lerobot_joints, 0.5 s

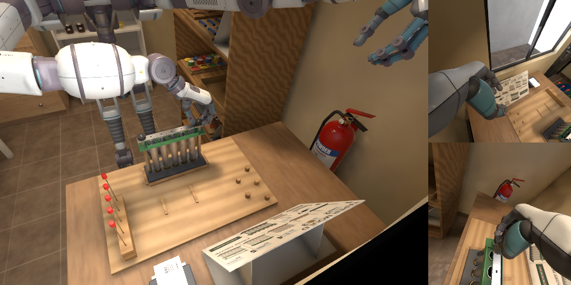R joints 95 18 -99 109 68 -47 25, 510 228 246, 1 -1 -100, 28 96 0, 18, tips 21 38 153, 33 75 154, 9 78 154. L joints 101 37 -19 27 59 -106 -12, 809 542 596, -26 -47 -85, -96 21 18, 42, tips 22 -27 153, 30 -89 155, 6 -89 154. Torso joints 560. Base. Camera 1145 -17 807, -63 32 -71, 41 91 4
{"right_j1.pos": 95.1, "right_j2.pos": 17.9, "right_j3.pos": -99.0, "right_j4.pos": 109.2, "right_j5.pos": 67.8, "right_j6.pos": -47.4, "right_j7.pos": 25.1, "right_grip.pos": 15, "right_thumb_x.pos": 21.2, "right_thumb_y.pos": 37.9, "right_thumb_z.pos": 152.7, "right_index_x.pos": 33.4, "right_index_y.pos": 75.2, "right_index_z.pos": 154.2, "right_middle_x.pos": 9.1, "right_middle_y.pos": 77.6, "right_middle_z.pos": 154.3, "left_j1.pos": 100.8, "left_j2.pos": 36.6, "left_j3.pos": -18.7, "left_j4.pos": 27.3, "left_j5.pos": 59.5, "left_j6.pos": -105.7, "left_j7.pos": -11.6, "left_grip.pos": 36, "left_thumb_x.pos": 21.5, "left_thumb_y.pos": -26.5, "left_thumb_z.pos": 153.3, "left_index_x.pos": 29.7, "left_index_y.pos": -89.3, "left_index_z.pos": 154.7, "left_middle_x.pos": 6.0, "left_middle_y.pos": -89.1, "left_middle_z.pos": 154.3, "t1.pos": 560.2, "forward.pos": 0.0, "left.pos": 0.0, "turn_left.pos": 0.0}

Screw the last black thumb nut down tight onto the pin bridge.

{"right_j1.pos": 88.0, "right_j2.pos": 13.4, "right_j3.pos": -93.3, "right_j4.pos": 114.7, "right_j5.pos": 42.2, "right_j6.pos": -77.9, "right_j7.pos": 74.7, "right_grip.pos": 2, "right_thumb_x.pos": 26.0, "right_thumb_y.pos": 70.9, "right_thumb_z.pos": 140.5, "right_index_x.pos": 31.2, "right_index_y.pos": 60.8, "right_index_z.pos": 149.3, "right_middle_x.pos": 7.9, "right_middle_y.pos": 61.2, "right_middle_z.pos": 147.0, "left_j1.pos": 100.9, "left_j2.pos": 36.5, "left_j3.pos": -18.8, "left_j4.pos": 27.1, "left_j5.pos": 59.4, "left_j6.pos": -105.7, "left_j7.pos": -11.7, "left_grip.pos": 36, "left_thumb_x.pos": 21.7, "left_thumb_y.pos": -26.3, "left_thumb_z.pos": 153.3, "left_index_x.pos": 29.7, "left_index_y.pos": -88.8, "left_index_z.pos": 154.9, "left_middle_x.pos": 6.0, "left_middle_y.pos": -89.8, "left_middle_z.pos": 155.0, "t1.pos": 560.2, "forward.pos": 0.1, "left.pos": 0.0, "turn_left.pos": 0.0}
